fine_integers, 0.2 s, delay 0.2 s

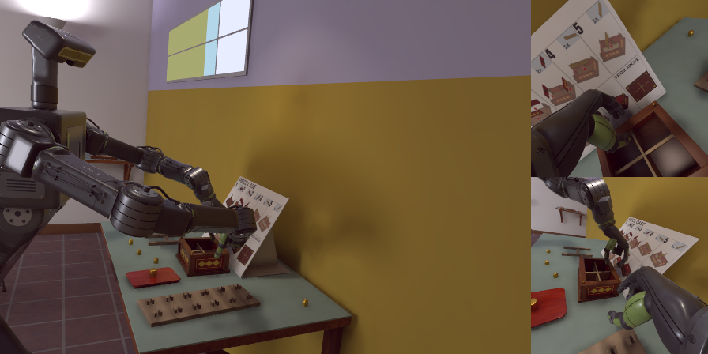R 524 -35 122, -29 39 -87, 38 88 27, 24, tips 15 20 125, 15 74 126, 6 43 74, -10 40 66, -22 39 60. L 541 159 96, -5 -11 -99, -99 -11 7, 34, tips 15 -22 125, 23 -71 126, 6 -71 126, -10 -40 66, -22 -39 60. Base. Camera 389 -1193 535, 21 97 -15, 98 -20 10
52440,-3491,12212,-4700,-26874,-4913,2370,1485,1992,12484,1528,7389,12564,601,4335,7415,-975,4028,6624,-2158,3918,5966,54146,15902,9593,22562,-20139,471,3442,1508,-2180,12456,2328,-7136,12552,580,-7109,12573,-957,-3991,6645,-2163,-3876,5963,0,0,0

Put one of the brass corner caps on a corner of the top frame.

47574,1294,11467,-144,-29811,-3171,112,1574,3297,12192,1612,6073,12283,602,4395,7278,-986,4026,6444,-2082,3919,5846,53307,14850,11831,19044,-21035,2037,3410,1503,-2147,12436,2296,-7130,12548,547,-7119,12568,-956,-3986,6643,-2146,-3873,5960,-4,5,1
